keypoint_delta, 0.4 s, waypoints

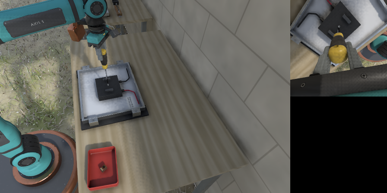R -177 511 689, 1 100 1, -28 1 -96, 31. Camera 734, 2 75 66, 100 -3 0

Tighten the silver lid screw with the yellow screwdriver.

R500506498497500491503500509
